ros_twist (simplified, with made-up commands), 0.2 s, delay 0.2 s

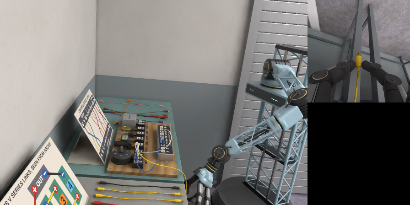R 799 302 687, 59 -2 -81, 1 100 -2, 12, tips 0 -19 176, 30 124 157, 0 16 179, -30 124 157. Base. Camera 1528 1372 1612, -40 -86 -32, -92 39 8

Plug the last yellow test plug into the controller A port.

twist: {linear: {x: -0.019, y: 0.000, z: 0.026}, angular: {x: 0.00, y: 0.00, z: 0.00}}
gripper: {position: 0.000}
thumb: {thumb_x: 0.000, thumb_y: 0.066, thumb_z: -0.031}
index: {index_x: 0.000, index_y: -0.025, index_z: 0.023}
middle: {middle_x: 0.000, middle_y: -0.103, middle_z: -0.059}
ring: {ring_x: 0.000, ring_y: -0.025, ring_z: 0.023}
cmd_vel: {linear: {x: 0.000, y: 0.000}, angular: {z: 0.00}}
